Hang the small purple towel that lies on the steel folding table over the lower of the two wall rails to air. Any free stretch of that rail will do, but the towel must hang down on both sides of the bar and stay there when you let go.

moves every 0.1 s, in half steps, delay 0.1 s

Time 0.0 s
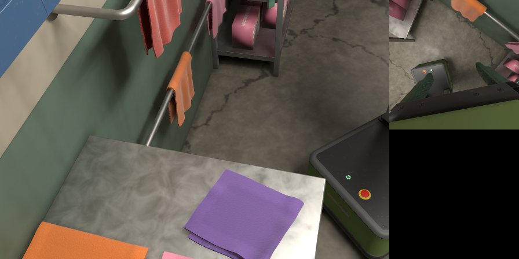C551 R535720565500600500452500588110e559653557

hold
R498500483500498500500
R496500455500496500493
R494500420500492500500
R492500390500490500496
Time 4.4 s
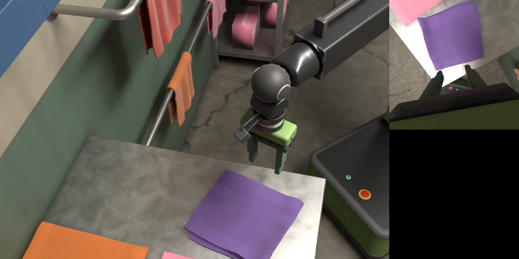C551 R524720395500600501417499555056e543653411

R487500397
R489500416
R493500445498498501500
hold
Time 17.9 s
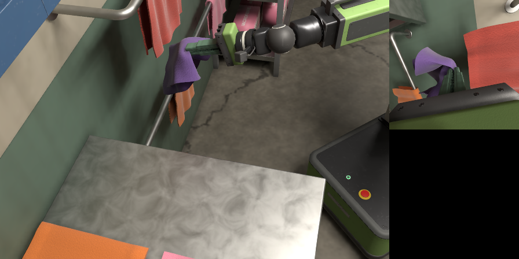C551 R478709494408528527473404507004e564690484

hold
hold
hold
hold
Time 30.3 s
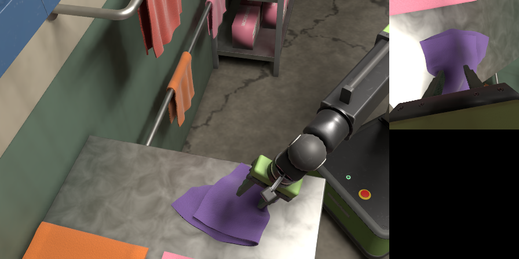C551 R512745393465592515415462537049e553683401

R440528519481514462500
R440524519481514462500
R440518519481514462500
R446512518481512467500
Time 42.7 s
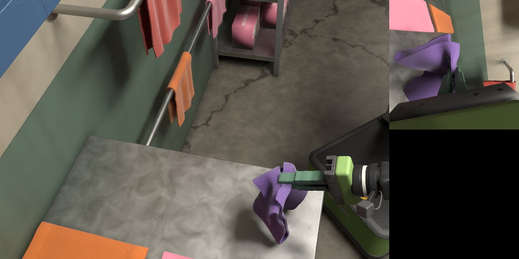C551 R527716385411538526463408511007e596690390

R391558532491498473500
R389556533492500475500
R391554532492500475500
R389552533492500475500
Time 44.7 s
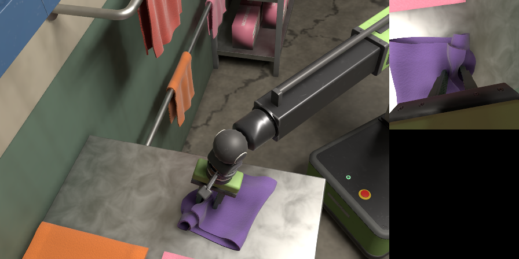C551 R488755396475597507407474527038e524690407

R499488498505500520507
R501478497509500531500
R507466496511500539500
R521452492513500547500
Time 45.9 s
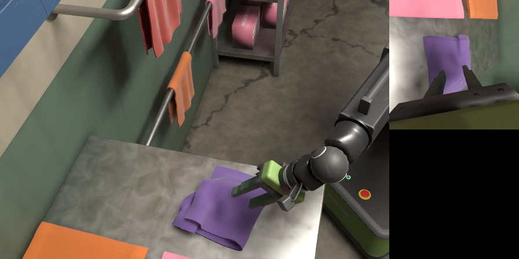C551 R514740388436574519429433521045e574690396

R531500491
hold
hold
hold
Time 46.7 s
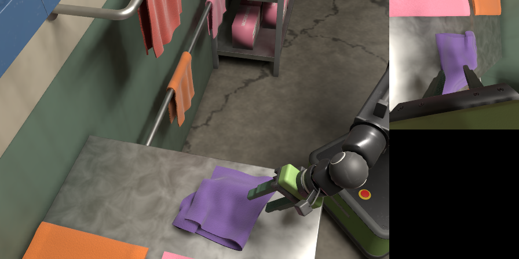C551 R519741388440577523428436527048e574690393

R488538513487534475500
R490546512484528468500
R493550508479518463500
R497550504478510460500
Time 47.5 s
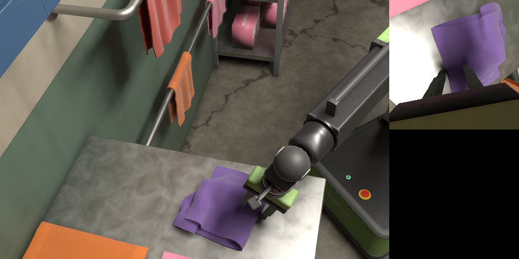C551 R518755390480597513417476551048e548690399

R500514500475500463500
R500508500480500470500
R499502498487500479500
hold
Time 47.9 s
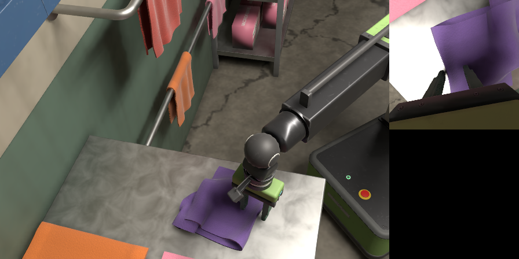C551 R518757390498600501415498553048e537690406

hold
hold
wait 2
R499502498500500500488
hold
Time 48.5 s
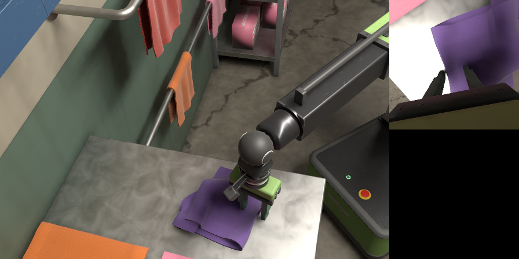C551 R518757390500600500415500553048e536690406

hold
hold
R501502497499500498490
R502502499499500498490
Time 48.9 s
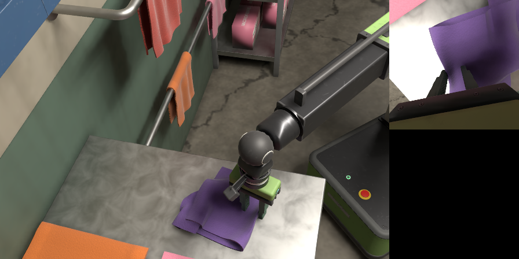C551 R517757390499600500415499553030e536690406

R502502499499500498490
R502502499500500500490
R501502497500500500490
R499502498500500500490
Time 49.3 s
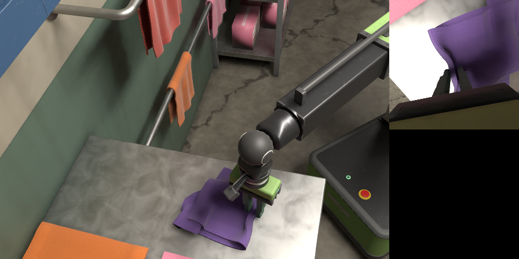C551 R518757390500600500415500553020e537690406

R497502499500502500491
R497502499500500500492
R497502499500500500495
R496500500503498505500
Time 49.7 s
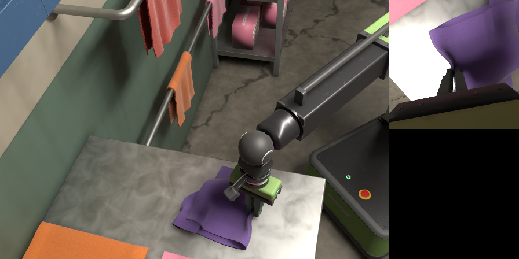C551 R518757390500600500415500553006e536690406

R495500503509500513500
R493496504514500524500
R491492504521500534500
R487484506524500539490
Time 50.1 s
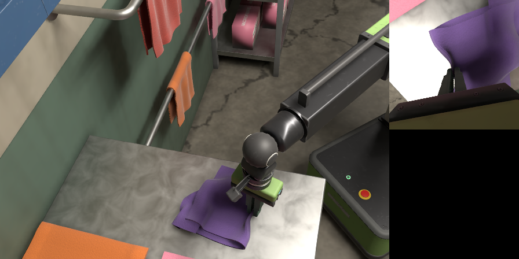C551 R517757390492600505415491552006e542690403

R487474506525500541500
R485464510526500543500
R483458511528500542500
R478452513528500542500
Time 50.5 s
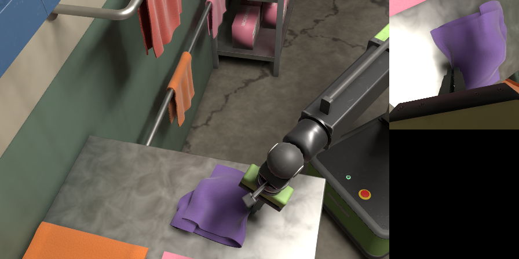C551 R515753391470594518420465549005e553690397

R474444515528500542500
R470438520526500543500
R466430521525500541500
R464424522525500541500
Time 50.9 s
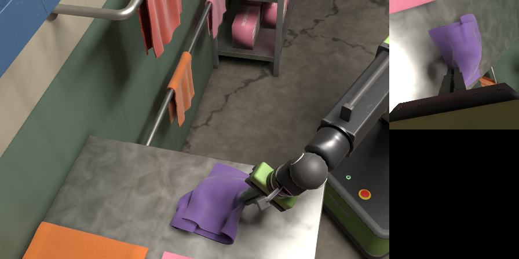C551 R511744394449580531432441542005e561690392

R463418521527500540500
R462414519528498542500
R460408518528498542500
R458404519526496543500
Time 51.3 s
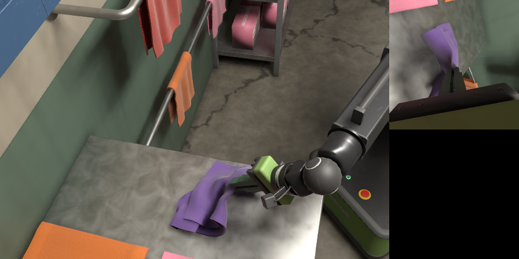C551 R504731397433562541447421532005e565690390

R458400519526494543500
R459396525526492543500
R462394532526492543500
R468392547524490544500
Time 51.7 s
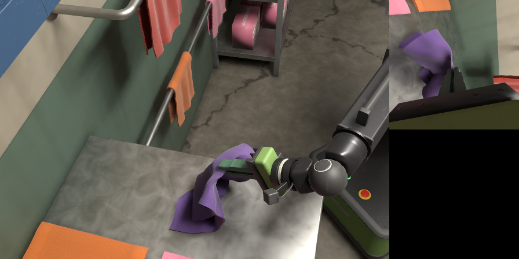C551 R498716401420538546467408519005e567690391

R472392561521488543500
R479402569520486539500
R485416568516486532500
R490440552512490523500
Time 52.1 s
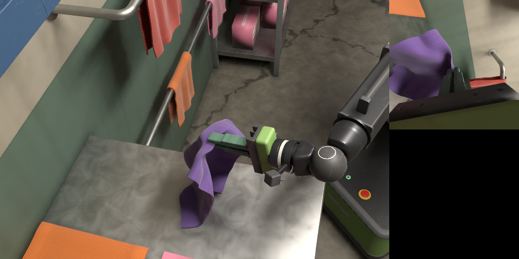C551 R493699410411514543487401507005e569690403

hold
hold
hold
R501498502501500502500
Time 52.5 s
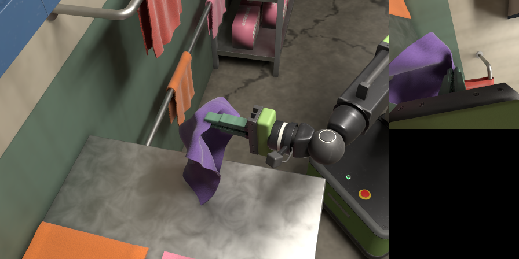C551 R492694415409506540495400503005e570690407

R501498502
hold
hold
hold
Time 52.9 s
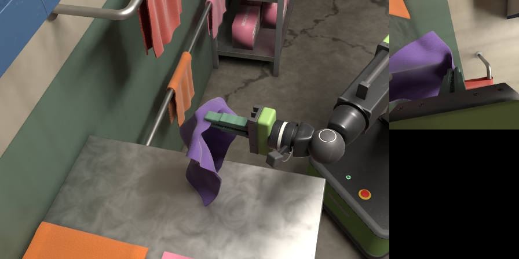C551 R492694415409506540495400502005e570690408

hold
hold
hold
hold
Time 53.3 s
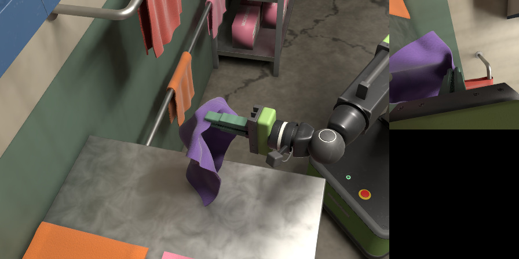C551 R492694415409506540495400502005e570690408

hold
hold
hold
hold
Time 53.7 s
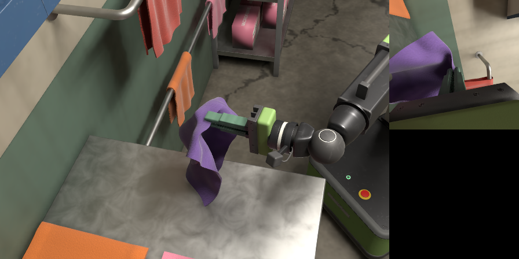C551 R492694415409506540495400502005e570690408

hold
hold
hold
hold
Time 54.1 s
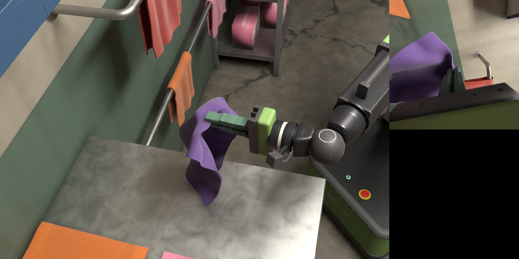C551 R492694415409506540495400502005e570690408

hold
hold
R490498525501498502500
R481500552501496502500
R470500587501492502500
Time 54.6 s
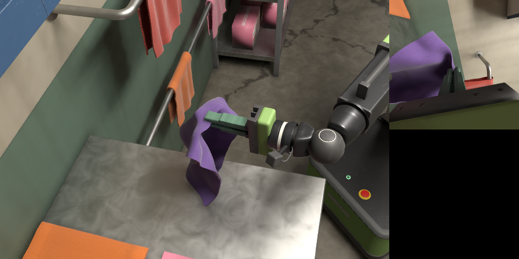C551 R491694417408506540495400502005e569690411

R465502609500492500500
R465502623499492498500
R466504629499492498500
R470506631498492496500
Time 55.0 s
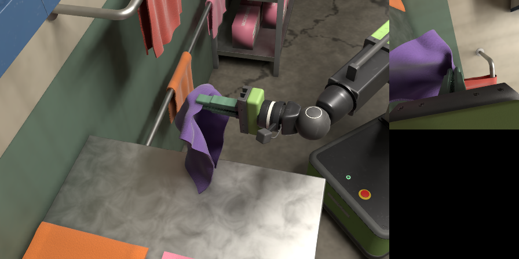C551 R486694435407506536495400502005e566691431

R472508632500492496500
R475510633500494496500
R479512633499494494500
R484520633498496492500
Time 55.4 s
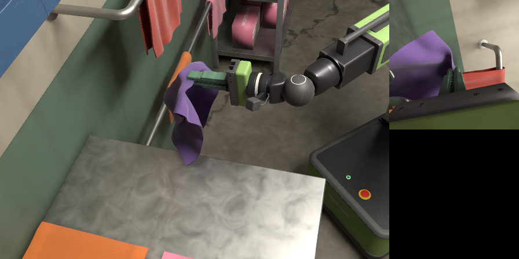C551 R481696457405508531492400502005e565691453

R488526633496496488500
R494536631495496485500
R498542626494496483500
R500542612494498483500
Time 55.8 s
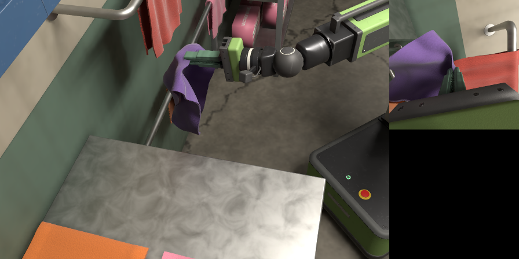C551 R478701479405515528486401504005e565691473

R501536591495498485500
R500524558496500488500
R501514529
hold
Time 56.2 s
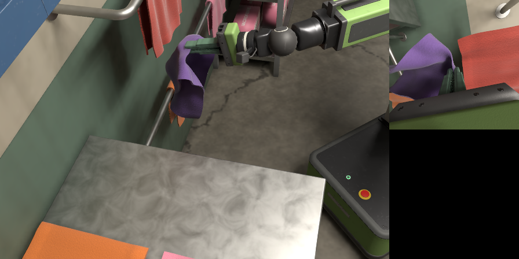C551 R478706493406523527478403507005e565691484

hold
hold
hold
hold
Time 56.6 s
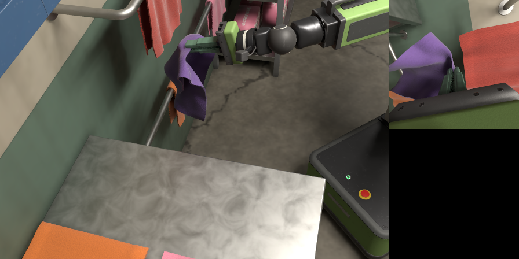C551 R478706494407523527477403507005e565691484

hold
hold
hold
hold
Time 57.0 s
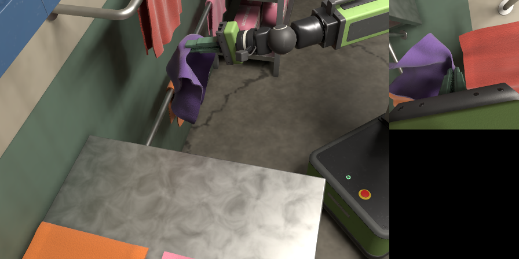C551 R478706493407523527478403507005e565691484

hold
hold
hold
hold
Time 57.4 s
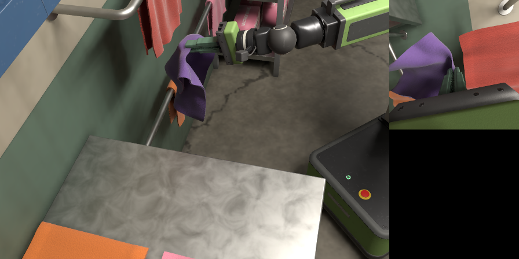C551 R478706493407523527478403507005e565691484

hold
hold
hold
hold
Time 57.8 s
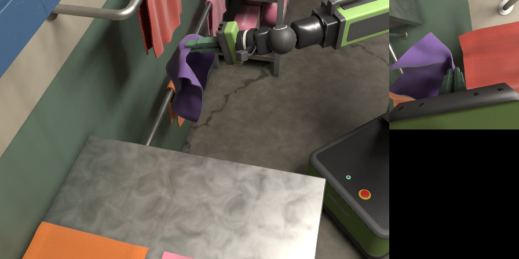C551 R478706493407523527478403507005e565691484

hold
hold
hold
hold
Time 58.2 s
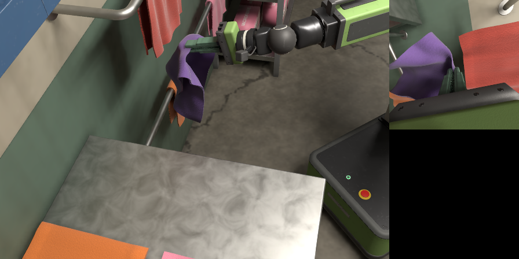C551 R478706493407523527478403507005e565691484

hold
hold
hold
hold
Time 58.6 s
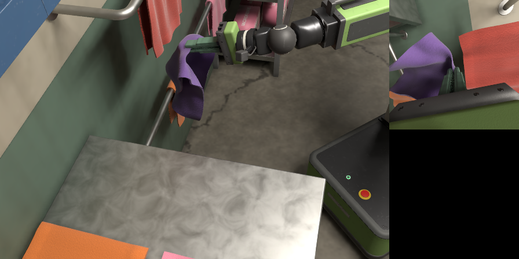C551 R478706493407523527478403507005e565691484

hold
hold
hold
hold
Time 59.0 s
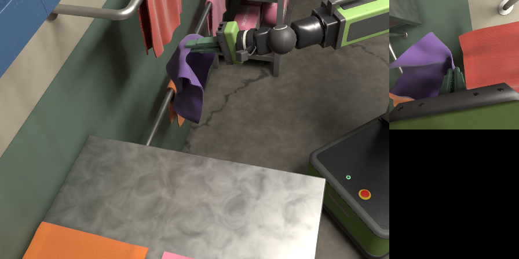C551 R478706493407523527478403507005e565691484

hold
hold
hold
hold
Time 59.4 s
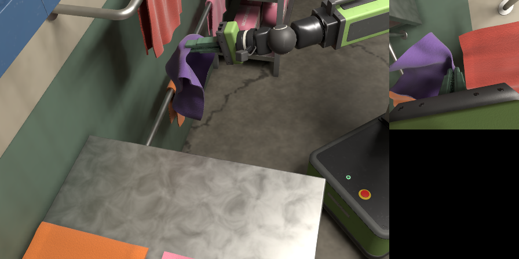C551 R478706493407523527478403507005e565691484

hold
hold
hold
hold
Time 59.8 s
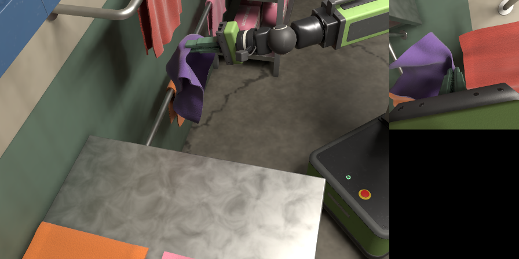C551 R478706493407523527478403507005e565691484

hold
hold
hold
hold
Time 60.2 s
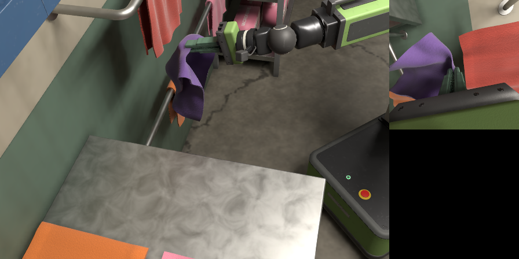C551 R478706493407523527478403507005e565691484

R500502500
R500508500
R500518500e498516501
R500534500499500498500e498530501
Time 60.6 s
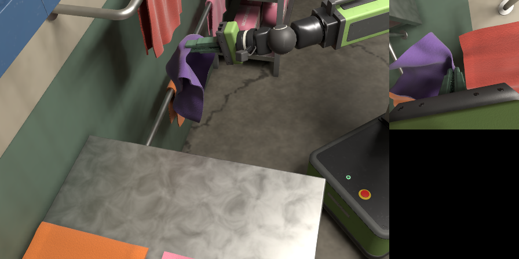C551 R478707493407524527477403507005e565691484

R500548500e498542501
R500562500e498552501
R500570500e498556501
R500572500e498558501
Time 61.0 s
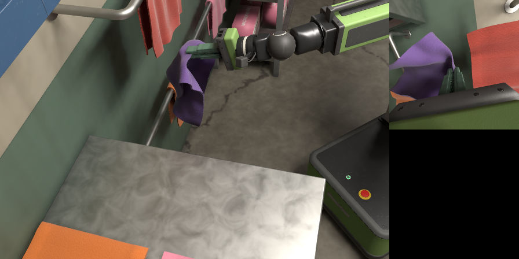C551 R478715493407525527476403507005e564699484

R500566500e498558501
R500566500e498558501
R499564498e500558500
R499566498e498558501
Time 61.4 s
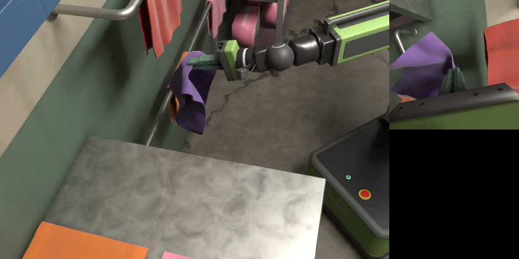C551 R478725494407526527475403507005e564709484

R500564500e500558500
R500564500e500558500
R500564500e500558500
R500562500e500558500
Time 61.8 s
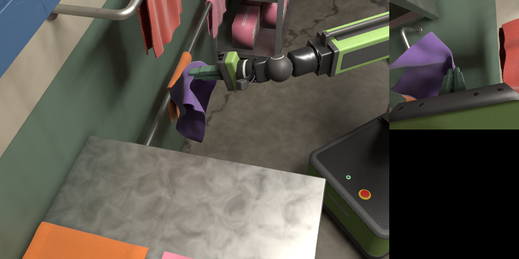C551 R478735493407526527475403507005e564719484

R500562500e500558500
R500564500e500558500
R500560500e500558500
R500552500e502558499
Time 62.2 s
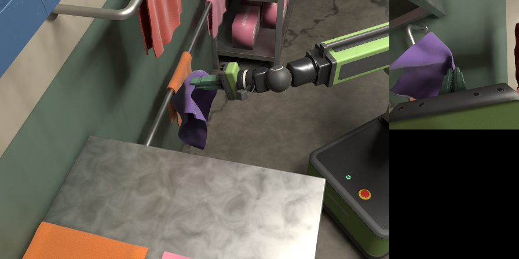C551 R478745493407526527476403507005e564729484

R500538500e502544499
Re500526500
hold
hold
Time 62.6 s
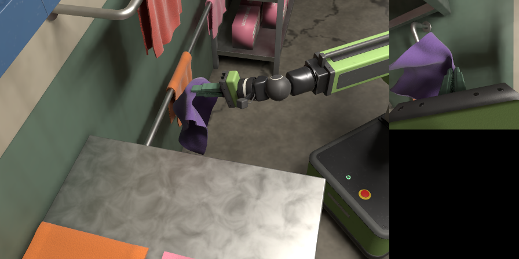C551 R478751493407524527477403507005e564735484

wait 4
R474502506
R449502514
R416502524
R397502531
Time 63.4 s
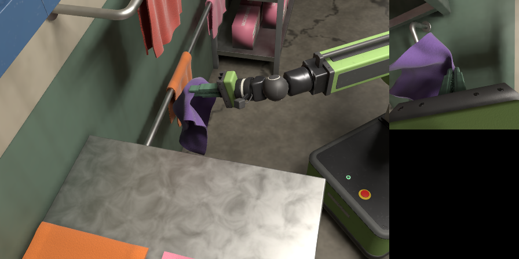C551 R473751495407525527477403507005e558735485

R385500533
R379502536
R379504536499498498500
R379508536
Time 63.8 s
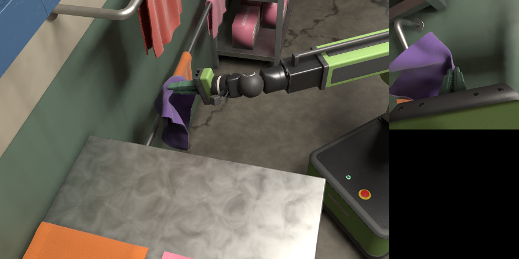C551 R454751500407525527476403507005e539735489

R383522534498498492500
R393538531496500484500
R420562524493500472500
R452582515489500465500
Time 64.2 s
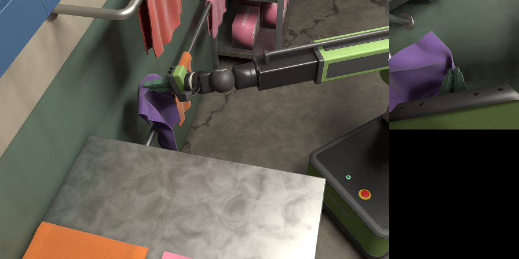C551 R435755506408531526471405508005e519735493

R480594505487500457500
R494598501487500455500
R501596497486498453500
R503594496486498453500
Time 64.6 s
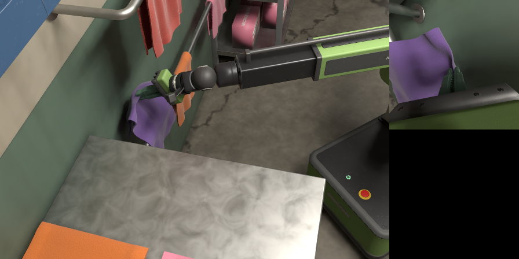C551 R431770507418552524450415514005e510735495

R504588498486500453500
R504584498486500453500
R505578497486500453500
R505570497487500455500
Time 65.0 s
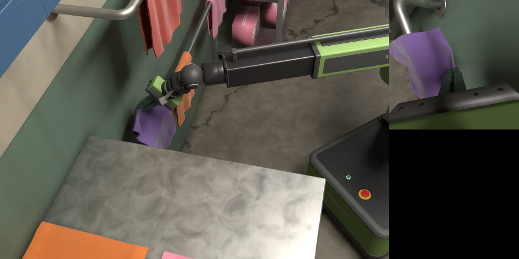C551 R432784507434573519430432520005e499735498

R505554497488500463500
R504540498492500470500
hold
R500512500
